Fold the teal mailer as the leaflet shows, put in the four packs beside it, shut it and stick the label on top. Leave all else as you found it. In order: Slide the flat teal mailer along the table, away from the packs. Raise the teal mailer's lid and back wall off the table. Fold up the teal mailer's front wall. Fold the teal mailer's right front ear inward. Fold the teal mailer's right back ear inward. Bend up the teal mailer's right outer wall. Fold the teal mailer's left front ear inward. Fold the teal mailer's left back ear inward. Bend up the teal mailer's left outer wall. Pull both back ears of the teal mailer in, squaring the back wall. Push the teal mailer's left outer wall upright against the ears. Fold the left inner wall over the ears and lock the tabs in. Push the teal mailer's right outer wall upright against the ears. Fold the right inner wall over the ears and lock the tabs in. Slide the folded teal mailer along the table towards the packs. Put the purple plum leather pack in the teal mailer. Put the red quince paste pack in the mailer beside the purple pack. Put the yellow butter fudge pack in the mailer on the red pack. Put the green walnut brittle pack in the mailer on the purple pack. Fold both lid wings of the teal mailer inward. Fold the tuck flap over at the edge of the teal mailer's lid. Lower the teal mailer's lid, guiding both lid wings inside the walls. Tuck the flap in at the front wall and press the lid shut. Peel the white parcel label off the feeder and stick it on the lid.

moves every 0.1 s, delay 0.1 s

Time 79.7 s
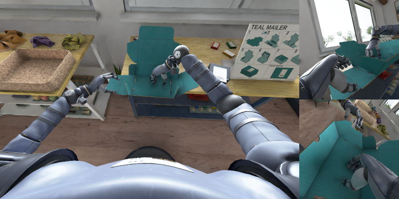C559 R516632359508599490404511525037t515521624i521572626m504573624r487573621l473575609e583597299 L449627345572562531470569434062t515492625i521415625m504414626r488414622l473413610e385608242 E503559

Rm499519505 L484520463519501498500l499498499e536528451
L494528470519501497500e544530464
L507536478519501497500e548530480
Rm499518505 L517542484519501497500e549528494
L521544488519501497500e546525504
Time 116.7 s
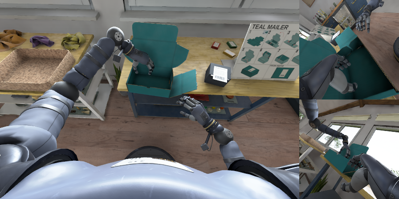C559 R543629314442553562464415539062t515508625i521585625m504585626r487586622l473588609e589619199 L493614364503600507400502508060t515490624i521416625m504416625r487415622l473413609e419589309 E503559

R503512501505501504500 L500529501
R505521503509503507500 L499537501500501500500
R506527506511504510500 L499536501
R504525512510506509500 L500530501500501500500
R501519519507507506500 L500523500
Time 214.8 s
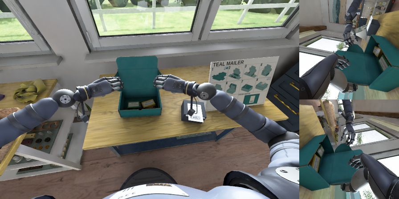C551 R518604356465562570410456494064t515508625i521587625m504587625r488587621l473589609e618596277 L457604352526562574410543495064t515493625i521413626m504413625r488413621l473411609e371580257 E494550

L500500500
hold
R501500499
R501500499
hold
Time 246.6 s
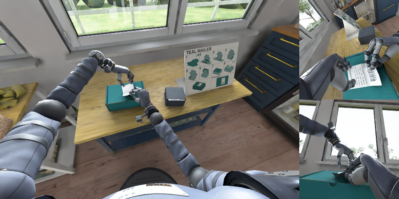C551 R474623362427536558508420560000t515540623i524550625m506553624r490543556l478542551e552635255 L466619380511599490414504449037t515479624i521428626m504428625r488427622l472425609e414582301 E494550

R499500500500501500500 L500501500
R498500499501503500500 L501502500
R498499497500505500500 L502504500
R498499497500505500500 L501506500
R498500498500504500500 L501508500
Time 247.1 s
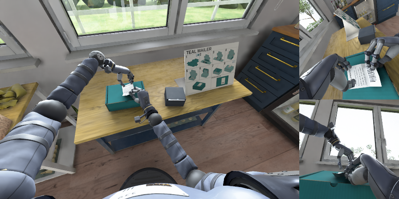C551 R474622361429536561510420559000t515540623i524550625m506553624r490543556l478542551e548635251 L466620380511599490414504449037t515479624i521428626m504428625r488427622l472425609e414583301 E494550

R499500499500503500500 L502510499
L502512499
L501510499
L500508499
L499509499
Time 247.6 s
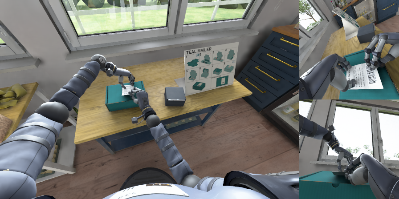C551 R474622361432536564513420558000t515540624i524550625m506553624r490543556l478542551e543635249 L467624380511599491414505449036t515479624i521428626m504428625r488427622l472425609e415585301 E494550

R500501501 Lt500500501
Rt503506498 Lm500499501
hold
Lm500499501
hold
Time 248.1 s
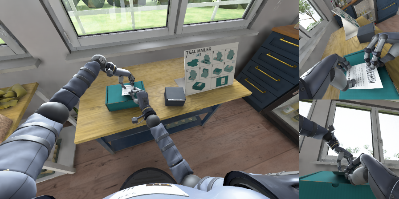C551 R474622361432536564513420558000t515540624i524550625m506553624r490543556l478542551e543635249 L467624380511599491414505449036t515479624i521428626m504428625r488427622l472425609e415585301 E494550

hold
R499501502t503507498i498495498m500497499 Lm500498501
Rt503508498
hold
Ri499494498
Rt503509497m499497498
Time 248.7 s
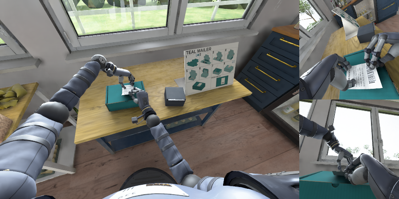C551 R473622361432536564513420558000t515540624i523550625m507553625r490543556l478542551e543635249 L467624380511599491414505449036t515478624i521428626m504428625r488427622l472425609e415585301 E494550

Rt502507498i499495498m499497499
R499500501t501502499i499498499m500499499
Rt500499500i499501500m501501500
Rt500498500i499503500m501503500 Lt500501501
Rt500496500i500504500m500504500 Lm500497501
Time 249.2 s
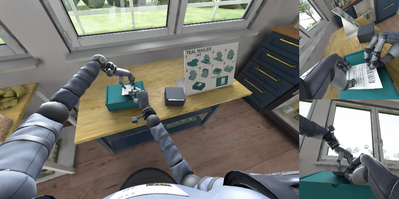C551 R473622361432536564513420558000t515539624i523551625m507553624r490543556l478542551e543635249 L467624380511599491414505449036t515478624i521428626m504428625r488427622l472425609e415585301 E494550

Rt500495500i500505500m500505500
Rt501486500i500514500m500512500r500498504l500499504 Lt500502500
Rt501481500i500514500m500513501l500499503
Rt502481500i500513500r500498507l501498506
Rt502483500l501499503 Lt500502500
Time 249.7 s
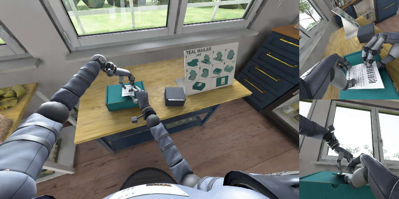C551 R473622362432535564513420558022t514529623i523565625m507567625r490541559l478541554e542635249 L467624380511599491414504449036t515479624i521428626m504428625r488427622l472425609e415585301 E494550

Rt503484500r500500503l500500503 Lm499497501
Rr500500502l500500502
R499506500t501486501r500500502
Rr500500502
R498505501r500500502l501500501
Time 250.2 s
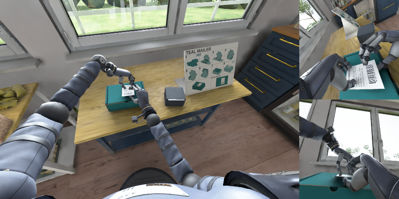C551 R474621362432535564513420558032t516523623i523570625m507569625r490541564l478540558e543635250 L467624380511599491414504449036t515479624i521428626m504428625r488427622l472425609e415585301 E494550

Rt500488501
R498505501r500499501
R498504501t500490501
R498504501t500492501
R499503501
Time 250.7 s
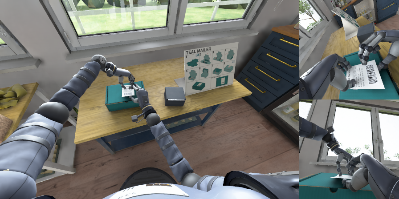C551 R473620362432536564513420558036t516519624i523570625m507569625r490540566l479540559e543635250 L467624380511599491414505449036t515479624i521428626m504428625r488427622l472425609e415585301 E494550

R499503502t499494501
R499503501t499495501
R500502500t499497500 Lt501502501m500496502
R502501496t499498500
R504500492
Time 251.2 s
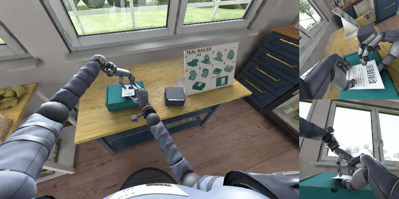C551 R473620362432536564513420558037t516518625i523570625m507569625r490540566l479540559e543635250 L467624380511599491414505449036t515479624i521428626m504428625r488427622l472425609e415585301 E494550

R506500488t499499500
R507497487t499500500
R508490486t499503500
R509484486500499498500t500506500
R512483491501497493500 Lm500496501
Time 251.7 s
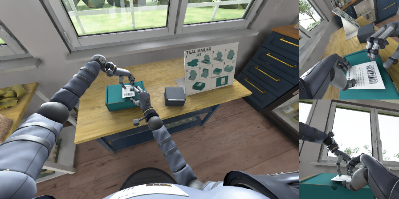C551 R477617355432536564513420558037t515518625i523570625m507569625r490540566l479540559e546636244 L467624380511599491414505449036t515478625i521428626m504427625r488427622l472425609e415585301 E494550

R516486497501496488500e543501519 L500509500
R519489501502494485500e554497531 Lt500503501m500497501
R520491504502494483500e558491537
R520492505502493482500e558485540 Lt500503500
R519492504502493482500e556478541
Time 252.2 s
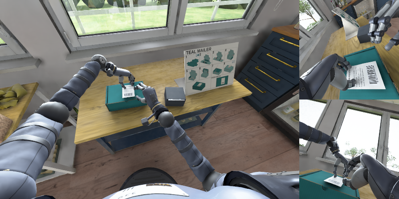C551 R485611352437549560490418556032t515523625i523570625m507569625r490540566l479540559e568635254 L467624380511599491414505449037t515479625i521428626m504427626r488427622l472425609e415585301 E494550

R518493504502493482500 Lt500503500
R518493504502494483500
R514495504501495486500
R509497503501496491500
R504499502500498495500
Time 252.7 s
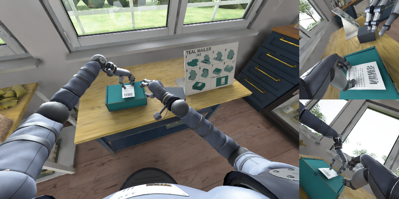C551 R495607354448565556459424551032t515523625i523570625m507569625r490540566l479540559e593621273 L467624380511599491414505449037t515480624i521428626m504427625r488427622l472425609e415585301 E494550

hold
Lm500498501
Lt500502501
hold
L499506499t500502500
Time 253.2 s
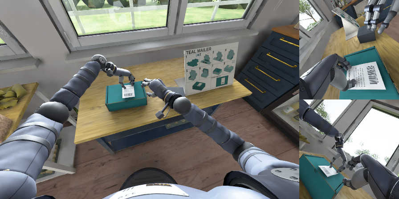C551 R497607354450567555455426550032t515523625i523570625m507569625r490540566l479540559e596618275 L467624380511599491414505449037t515479625i521428626m504427625r488427622l472425609e415585301 E494550

L499501499t500502500
L499493494
L501484487t499500500
R500499499 L504482475t500499500m500501500e477501488
L507489465t500498500m500502499
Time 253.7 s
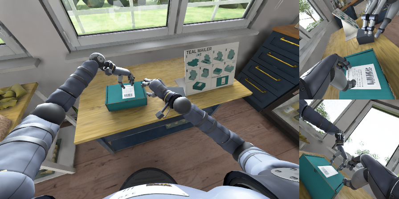C551 R497607354450567555455426550032t515523625i523570625m507569625r490540566l479540559e596618275 L467620376511599490414504449039t515481625i521428626m504425626r488427622l472425609e412585299 E494550

L507503466
L506514475
L503518487
L501516496
L500511500
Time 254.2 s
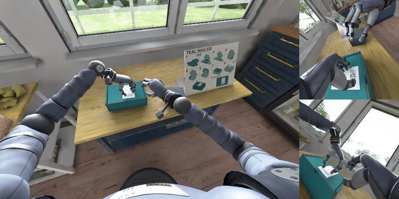C551 R497607354450567555455426550032t515523625i523570625m507569625r490540566l479540559e596618275 L470624363511599490414504449036t515479625i521428626m504427625r488427622l472425609e403591291 E494550

L500507500
L500503500
L499498500
L495488500
L488477500
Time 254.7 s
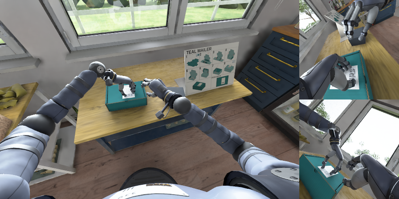C551 R497607354450567555455426550032t515523625i523570625m507569625r490540566l479540559e596618274 L469623363511599490414504449036t515479625i521428626m504427625r488427622l472425609e403590291 E494550

L476473497
L464474494
L453480492
L448486491
L449489490e475489482
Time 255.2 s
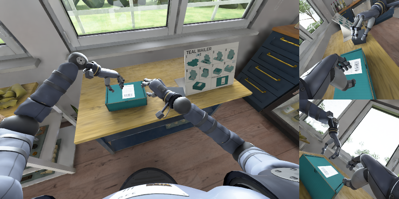C551 R497607354450567555455426550032t515523625i523570625m507569625r490540566l479540559e596618275 L449611360511599490414505449036t515479625i521428626m504427625r488427622l472425609e392585285 E494550

L454490491
L466493494
L479496496
L490498498
hold
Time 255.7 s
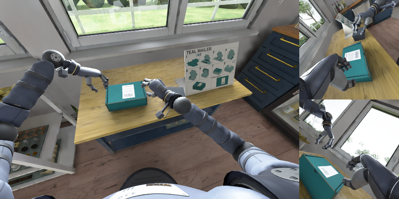C551 R497607354450567555455426550032t515523625i523570625m507569625r490540566l479540559e596618275 L433607357511599490414505449036t515479625i521428626m504427625r488427622l472425609e385581279 E494550

hold
hold
hold
hold
L500500500
